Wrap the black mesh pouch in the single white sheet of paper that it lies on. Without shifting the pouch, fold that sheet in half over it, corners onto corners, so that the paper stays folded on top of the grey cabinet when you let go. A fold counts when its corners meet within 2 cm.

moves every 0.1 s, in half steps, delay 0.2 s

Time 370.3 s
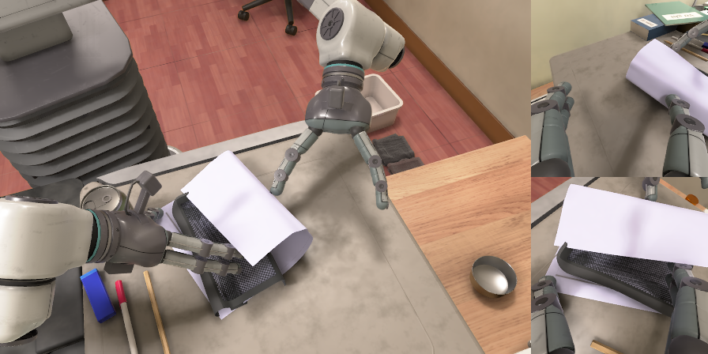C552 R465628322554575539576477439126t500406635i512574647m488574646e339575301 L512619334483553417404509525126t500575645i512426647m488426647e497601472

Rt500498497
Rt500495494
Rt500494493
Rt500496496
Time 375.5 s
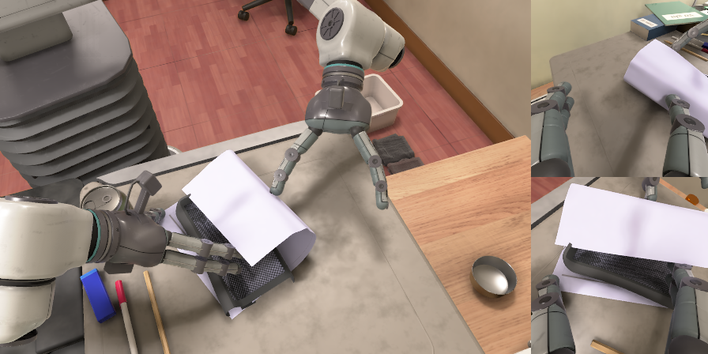C552 R465628322554575539576478439126t500409637i512574647m488574646e340575301 L512619334483553417404509525126t500575645i512426647m488426647e497601472

R511504508t500493493 L509496509
R511504512 L512496510
R508500512t500501500 L509496509
R505500509t500509507
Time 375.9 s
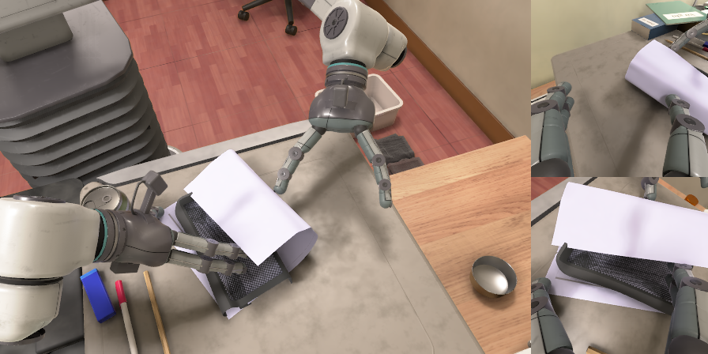C552 R467629323554575539575477439126t500401629i512574647m488574646e341575301 L513619335483553417404509525126t500575645i512426647m488426647e497601473

Rt500515511
Rt500514511
R500502500t500513510
Rt500513510
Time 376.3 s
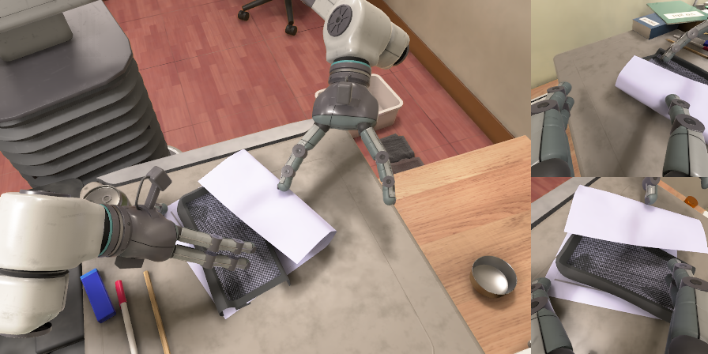C552 R468628324554575539575477439126t500403631i512574647m488574646e342575301 L514619336483553417404509525126t500575645i512426647m488426647e497600474

Rt500514510
Rt500512508
Rt500508504
R498498501500500500500t500501500
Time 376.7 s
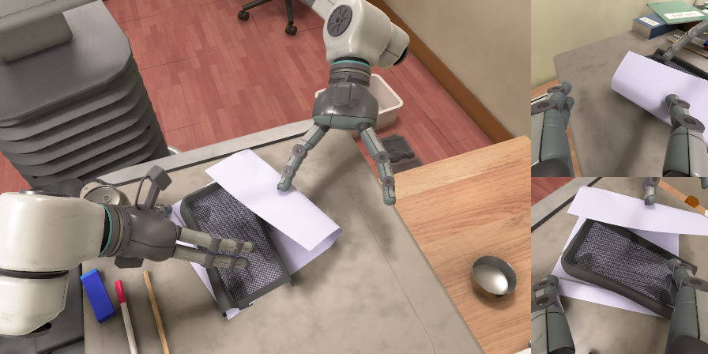C552 R467628324554575539576478439126t500408636i512574647m488574646e342575301 L514619336483553417404509525126t500575645i512426647m488426647e497601474

Rt500496495
Rt500491492
Rt500494495
Rt500498499
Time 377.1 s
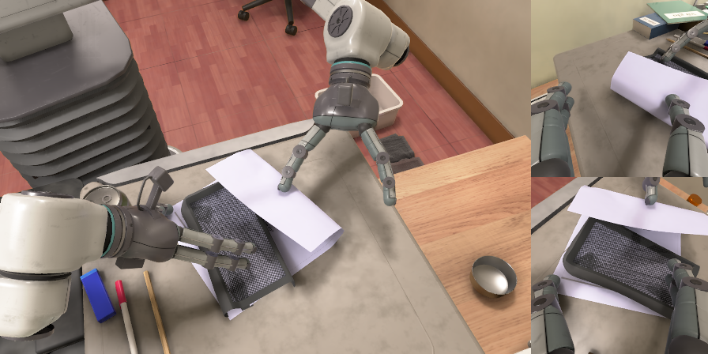C552 R468628324553575540576479439126t500409635i512574647m488574646e343575301 L515620336483553417404509525126t500575645i512426647m488426647e497601474

hold
hold
L498498501
hold
